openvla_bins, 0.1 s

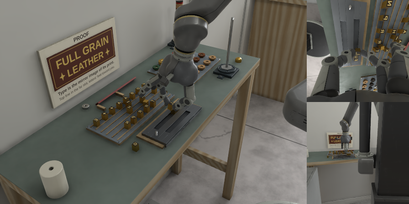R 59 1 988, -14 74 66, -81 -47 36, 11, tips 0 -18 175, 30 100 175, 0 16 177, -30 94 176. Base. Camera 631, -3 -82 -57

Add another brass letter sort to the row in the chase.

129 132 130 128 128 128 0 128 128 128 128 128 128 128 128 128 128 128 128 128 128 128
